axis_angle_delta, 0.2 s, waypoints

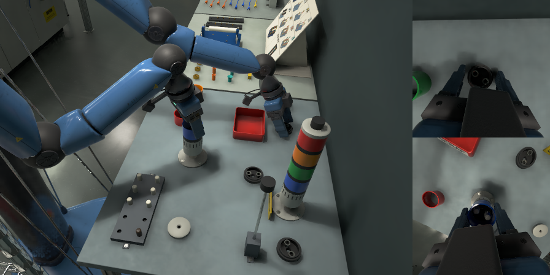R 465 67 943, 21 15 -97, 57 -82 0, 55. L 752 216 841, 46 -14 -88, -30 -95 0, 68. Base. Camera 544 -560 1503, -5 72 -69, 100 9 2

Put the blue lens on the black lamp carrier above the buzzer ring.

right position: 0.0 0.0 -0.1; rotation: 0.42 0.91 -0.01 0.1; gripper: 6.8
left position: 0.0 0.0 0.0; gripper: 5.0
base: 0.0 0.0 0.0
